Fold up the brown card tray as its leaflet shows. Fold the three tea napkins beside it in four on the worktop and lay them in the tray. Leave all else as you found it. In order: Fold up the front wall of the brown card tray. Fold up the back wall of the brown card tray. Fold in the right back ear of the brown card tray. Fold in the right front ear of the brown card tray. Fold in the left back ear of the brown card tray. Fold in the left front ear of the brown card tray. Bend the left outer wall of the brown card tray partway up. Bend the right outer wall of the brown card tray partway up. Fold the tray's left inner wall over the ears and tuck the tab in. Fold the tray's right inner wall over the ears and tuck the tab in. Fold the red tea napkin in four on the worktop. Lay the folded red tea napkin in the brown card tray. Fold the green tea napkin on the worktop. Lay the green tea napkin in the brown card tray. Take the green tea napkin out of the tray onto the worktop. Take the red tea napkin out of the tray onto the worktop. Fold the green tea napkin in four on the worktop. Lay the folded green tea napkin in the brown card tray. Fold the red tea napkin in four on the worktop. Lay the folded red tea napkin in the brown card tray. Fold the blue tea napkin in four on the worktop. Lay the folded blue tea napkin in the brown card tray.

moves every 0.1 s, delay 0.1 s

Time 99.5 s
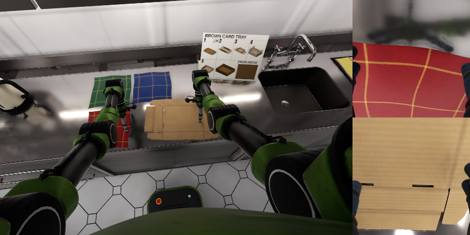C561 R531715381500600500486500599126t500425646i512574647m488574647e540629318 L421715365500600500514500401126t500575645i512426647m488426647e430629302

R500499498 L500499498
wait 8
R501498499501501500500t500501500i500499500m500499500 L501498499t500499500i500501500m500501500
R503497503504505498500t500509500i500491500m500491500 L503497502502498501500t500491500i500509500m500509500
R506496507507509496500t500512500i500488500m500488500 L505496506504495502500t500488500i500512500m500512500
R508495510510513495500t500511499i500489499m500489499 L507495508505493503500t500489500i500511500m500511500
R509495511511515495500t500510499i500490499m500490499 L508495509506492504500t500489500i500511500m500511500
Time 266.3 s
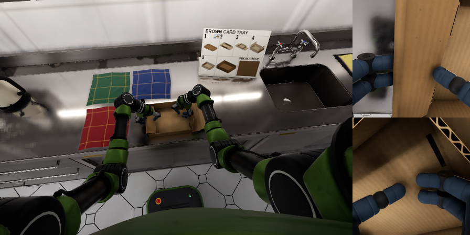C561 R506721377486598487593509466012t500485630i512514630m488514630e544651295 L459714362507600501599493514040t500533630i512476629m488476629e441654273

hold
Ri500506506 L500500500
L500501500
L500502499
hold
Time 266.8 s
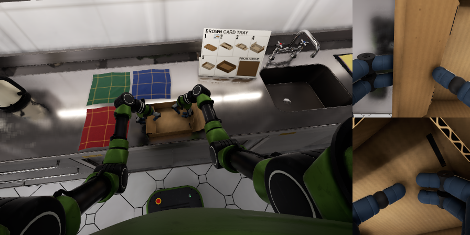C561 R506721378485598488593510466012t500485630i512514630m488514630e545651295 L459714363507600501599493514040t500533630i512476629m488476629e441654273

L500503499
hold
hold
hold
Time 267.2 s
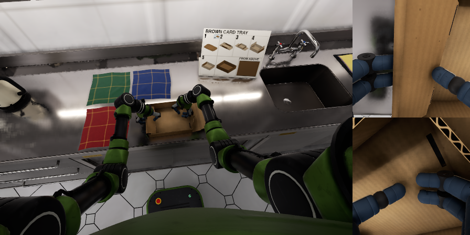C561 R506721378485598488593510466012t500485630i512514630m488514630e545651295 L459715363507600501599493514039t500532629i512476629m488476629e441654273

Ri500507506
L500501500
L501501500t500490496i500504499
L503501500m500504499
L504501500
L504501500499500500500t500491497
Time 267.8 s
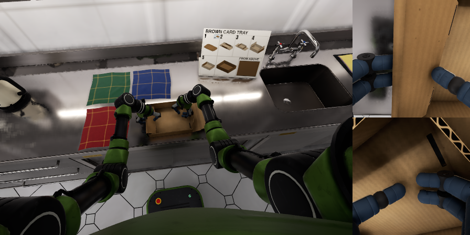C561 R506721378485598488593510466012t500485630i512514631m488514630e545651295 L459715363507600501599493514039t500532629i512476629m488476629e441654274

L504501500499501501500
L504501500499501503500
R501505498 L504502500499500506500
L504502500499500508500t500493498
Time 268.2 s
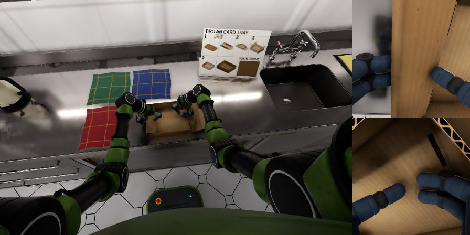C561 R507721378486598488593509466013t500485630i512515631m488514630e545651295 L460715363505600500599495514039t500531629i512475629m488475629e441654274

Ri500506505 L503503500499500509500
L502503500499500509500
L501503500499500509500
Ri500505505 L501503500499500509500
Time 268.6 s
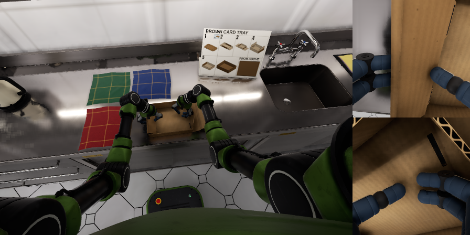C561 R507721378486598488593509466013t500485630i512514631m488514630e545651295 L460716363496600499599505514038t500530629i512475629m488475629e443653275

L500503500499500510500
L500503499498500509500
L500503499498500508500
Ri500506505 L500503499499500507500t500493498i500506499m500507499
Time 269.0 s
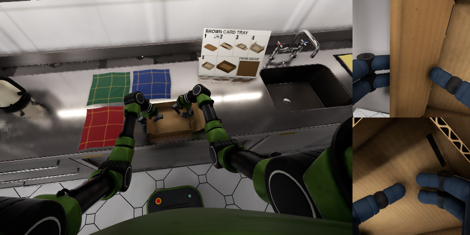C561 R506721378485598488593510466012t500485630i512514631m488514630e545651295 L460716363486599498598514514036t500529629i512476629m488476629e444653275

L500503499499500505500
L500502499500500504500
hold
hold
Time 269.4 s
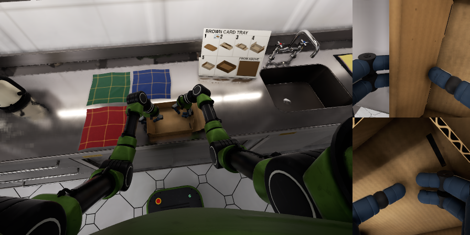C561 R506721378485598488593509466012t500485630i512514631m488514630e545651295 L459717363480598497597520513034t500528629i512477629m488477629e445653276

hold
hold
L501501500500500501500t500492497i500507497m500507497
L501501500499500502500
L501502500499500503500t500491496i500508497m500508497
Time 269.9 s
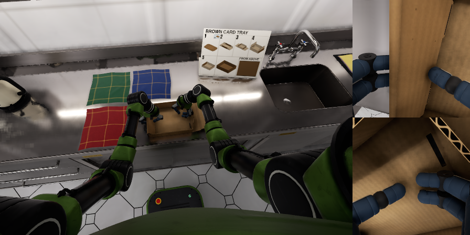C561 R506721378485598488593510466012t500485630i512514631m488514630e545651295 L459717363480598497597521514033t500528629i512478629m488478629e445653276

L501502500499500504500t500491497i500508498
L501502500500500504500
L501502500500500505500
Ri500506504 L501502500500500504500
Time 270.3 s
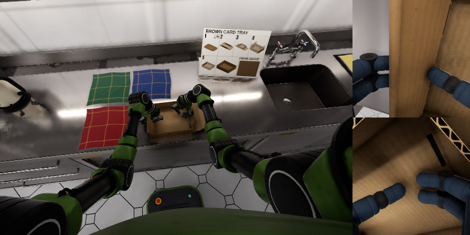C561 R507721378485598488593509466012t500485630i512514631m488514630e545651295 L459718363476597496596524513030t500526629i512479628m488479628e446652277

L501502500499500504500
L501502500499500504500
L501502500499500504500t500492497i500508498m500508498
L501502500
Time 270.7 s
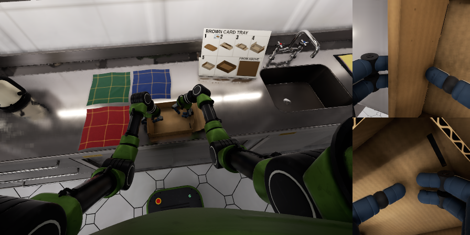C561 R507721378485598488593509466013t500485630i512514630m488514630e545651295 L458718362472596496595528513028t500525629i512480628m488480628e447652277

L501502500500500503500
L501502500500500503500
L501501500500500504500
L501501500t500493497i500508498m500508498
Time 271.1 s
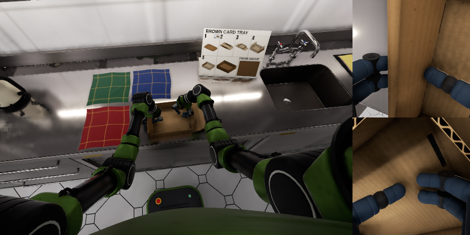C561 R507721378485598488593510466013t500485630i512514630m488514630e545651295 L458719362469595495594532513024t500523628i512482628m488481628e447652278

hold
hold
Ri500505505
hold
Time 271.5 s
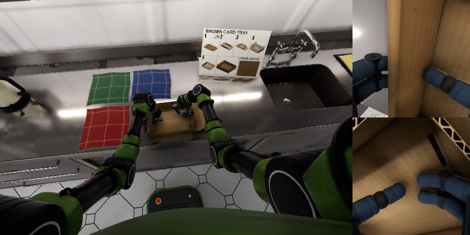C561 R507721378485598488593510466013t500485630i512515630m488514630e545651295 L458719362466594495593534513022t500522628i512483628m488483628e448652278

hold
hold
Ri500504505
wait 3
L501499500500500499500t500492497i500509497m500509497
Lt500490496i500509496
L500499500501500497500i500510496m500510496
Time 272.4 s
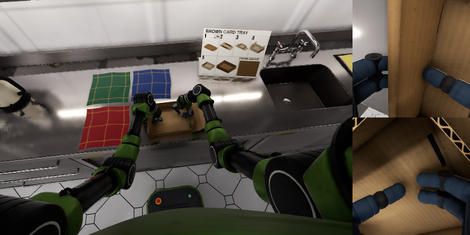C561 R507721378485598488593509466013t500485630i512514631m488514630e545651295 L458719362467594495593534513021t500522629i512484628m488484628e448652278

L500499500501501496500t500489495i500510496m500510496
Ri500504504 L500498500501501495500
L500498500501500495500
L500498500501500496500
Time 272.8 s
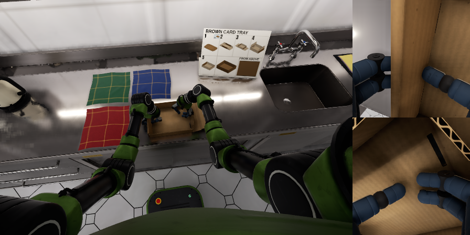C561 R507721378485598488593509466013t500485630i512514631m488514630e545651295 L457719362470595496595530513017t500520629i512486628m488486627e447652277

L500498500501500496500
L500498500501500497500t500490495i500509497m500509497
L500498500500500497500
Ri500504504 L500499500500500498500
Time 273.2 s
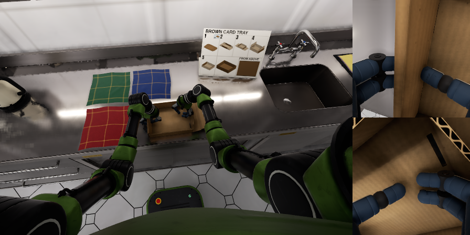C561 R507721378485598488593509466013t500485630i512514631m488514630e545651295 L457719362474597497596526513014t500519628i512487628m488487628e446653276

hold
Lt500490496i500509496m500509496
Ri500503504
hold
